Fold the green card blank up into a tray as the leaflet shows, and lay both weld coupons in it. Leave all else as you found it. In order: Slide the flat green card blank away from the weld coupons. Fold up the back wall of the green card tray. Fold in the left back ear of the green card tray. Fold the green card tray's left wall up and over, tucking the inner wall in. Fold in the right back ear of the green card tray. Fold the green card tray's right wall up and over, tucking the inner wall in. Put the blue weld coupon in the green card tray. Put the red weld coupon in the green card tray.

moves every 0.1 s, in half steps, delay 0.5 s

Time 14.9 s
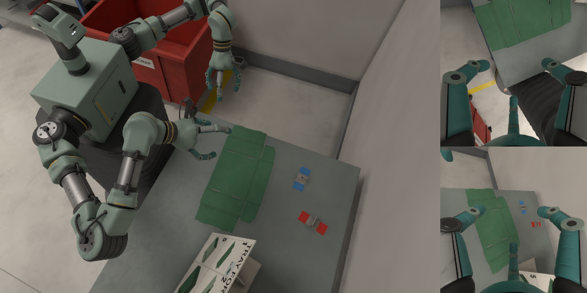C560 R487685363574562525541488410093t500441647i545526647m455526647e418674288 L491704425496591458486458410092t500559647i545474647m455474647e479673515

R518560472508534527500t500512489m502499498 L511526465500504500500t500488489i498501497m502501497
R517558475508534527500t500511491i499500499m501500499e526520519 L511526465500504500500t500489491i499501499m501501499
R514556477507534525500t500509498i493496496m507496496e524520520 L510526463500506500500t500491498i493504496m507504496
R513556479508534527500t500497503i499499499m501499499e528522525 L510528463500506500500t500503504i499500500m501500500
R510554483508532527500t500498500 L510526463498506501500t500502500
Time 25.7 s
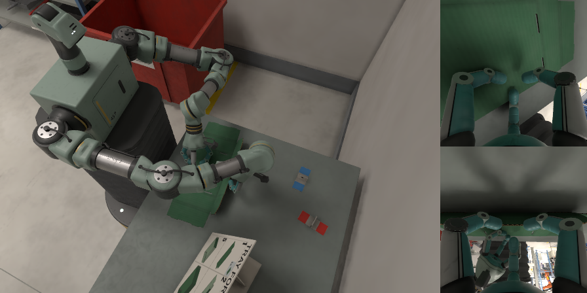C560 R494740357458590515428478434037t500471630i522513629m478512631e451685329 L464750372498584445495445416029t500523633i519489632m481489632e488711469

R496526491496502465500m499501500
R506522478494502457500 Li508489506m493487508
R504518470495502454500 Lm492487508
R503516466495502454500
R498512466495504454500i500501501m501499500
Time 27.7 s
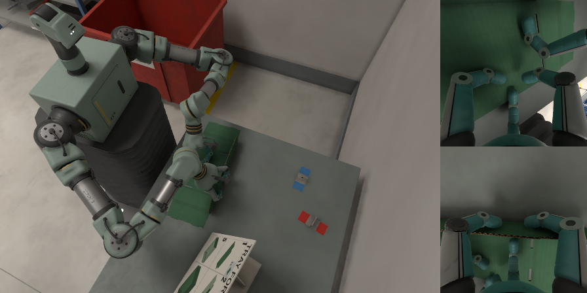C560 R486748351538592505428533439044t500470632i526513632m475515632e420706294 L464750372498584445495445416029t500523633i519488632m481488632e488711469

Ri499500500 L511466515499500494500
R500514500499502498500i499501500m500501501 L536450532498498481500i507494503m491491504
Ri500501500m499501501 L565438548497496469500i498503498m497496501
L583434560498494460500i493508495m507508495
Rm499501502 L593438558500494456500i492508495m509511494
Rt500499500i500501500 L601448552505494456500i494506496m509510494
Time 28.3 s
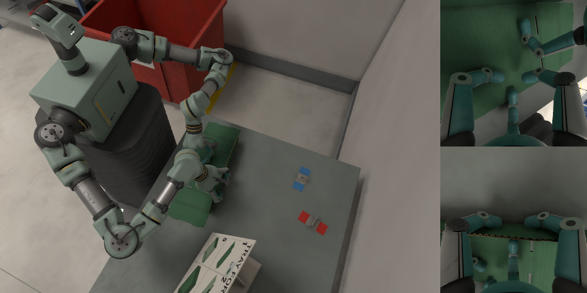C560 R487750350538592506428533439043t500470632i526514632m475514631e420707294 L464749372498584446495446416033t500523633i521486635m480487635e489710469

R500514500 L611460539509494461500
L619470529513494466500m502503498
Rt500502499i497500499m501500501 L624478520516494467500
Rt500503499i497499499m502500501 L625480517516492467500
L617496512516490471500
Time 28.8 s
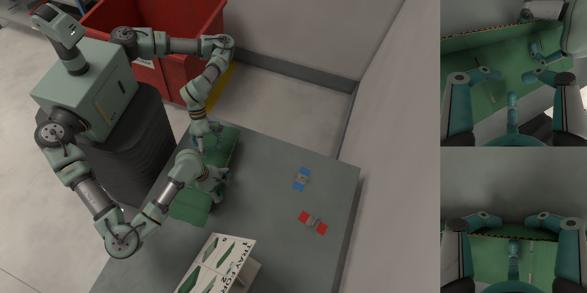C560 R487750350537593506428533439043t500470632i526514632m475514630e420707294 L477738381517582445486447416038t500523633i523485635m475483636e491698478

L602522503512488477500
Rt500501500i498500500m501500501 L573554497509490485500
Ri499501500m500500501 L538584497
Rm500501502 L495580504503504497500
Rt500501500i500501500 L455556513500514500500
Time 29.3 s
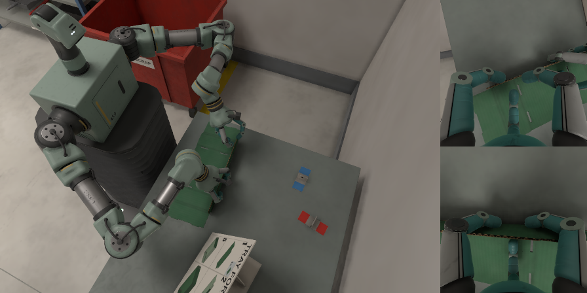C560 R487750350537593506428532439043t500470632i526514632m475514630e420707294 L503731388541579454477460411031t500523633i521488633m480489633e492688484

Rt500499500m499501502 L427506517499524498500
L411462515497532499500
L406448500499538498500
L409460476500542500500
Rt500502499i498499499m501500501 L422482451501546502500
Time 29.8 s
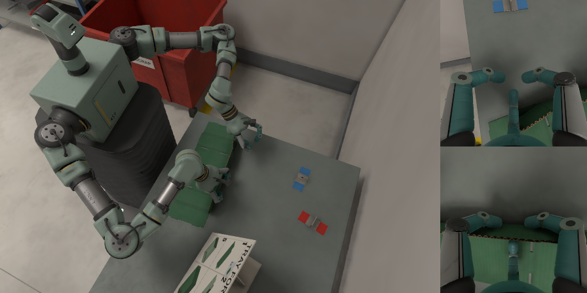C560 R487750350537593506427532439042t500470632i525514632m475514630e420707294 L518742389551577462479468408030t500523633i521488633m480489632e492693481

Rt500503499i497499499m502499501 L439496431501546502500m500500501
L466498421501546502500
Rm501500501 L494498415500546500500
Rt500501500i499500500 L513498429498542501500
Rt500500501i500501500m500501502 L520498450498532501500
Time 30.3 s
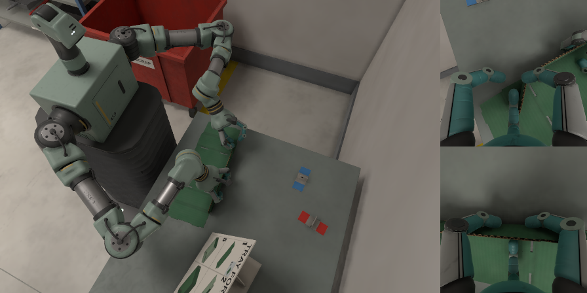C560 R487750350537593506428533439043t500469632i526514632m475514630e420707294 L500738389542576450458468415030t500523633i520488633m480489632e491691487

L508498488498512501500m500501499
Rm499501502 L489498525500488500500
Rt500500499i500501500 L475498552503472503500m501500499
L474500570508470509500
Rm499501502 L482500578514476518500
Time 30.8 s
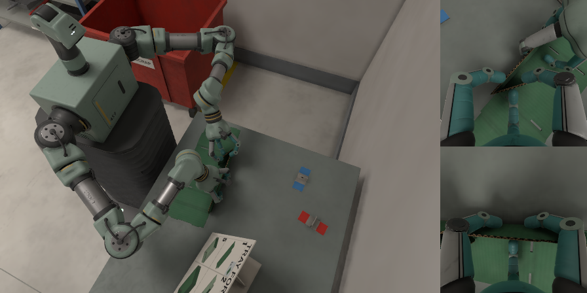C560 R487751350536593506427532439042t500471632i525513632m475514630e420707294 L493738373522577440432468434031t500523633i520488633m480488633e492691477

Ri500501501 L492502582522482525500
Rt500502499i497500499m502500501 L497502584525486533500
Rt500503499i496499499m503499501 L499502583528490534500
L500504585528490534500
Ri498500499m502500501 L500504585528492534500
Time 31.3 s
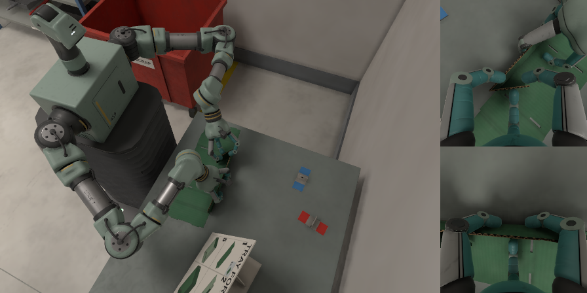C560 R487750350537593506427533439044t500470633i526514632m475514630e420707294 L492738377524578442436468430030t500523633i520488633m480489632e492691480

Rt500501500i499500500m501500502 L502512584529490531500
Ri500501500m500501502 L506522583529488527500
Rt500499500 L508538584532488519500
Ri500501500m499501502 L510550583532488512500
L510544568527490508500
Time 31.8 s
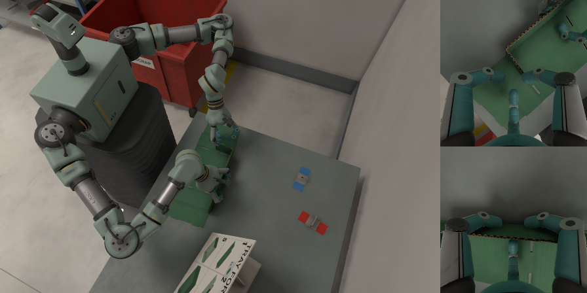C560 R487751350536593506427532439042t500470632i525513632m475513630e420707294 L490739396511590459451469419030t500523633i520488633m480489632e490685490

L507528541
Rt500502499i498500499m501500501 L503510516
Ri497499499
Rm502500501 L498498501502500499500
Rm501500501
